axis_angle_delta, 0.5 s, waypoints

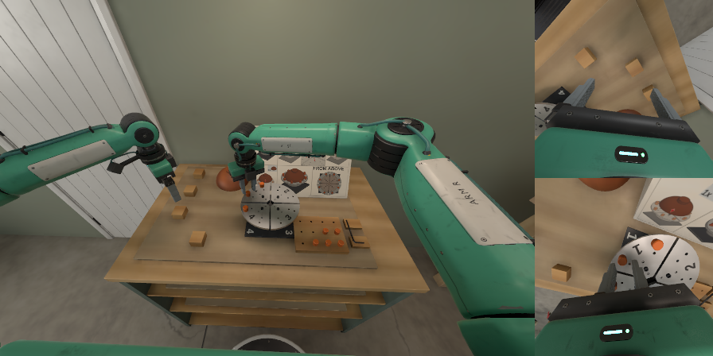R 600 91 141, 1 1 -100, 48 -88 0, 29. L 546 343 186, -1 0 -100, 70 71 0, 104. Base. Camera 140 6 604, 75 2 -67, 3 -100 0

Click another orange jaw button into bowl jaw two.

right position: -10.4 -16.9 0.6; rotation: -0.77 0.64 0.00 0.1
left position: 0.0 -0.1 0.0; rotation: 1.00 -0.03 0.06 0.1
base: 0.0 0.0 0.0
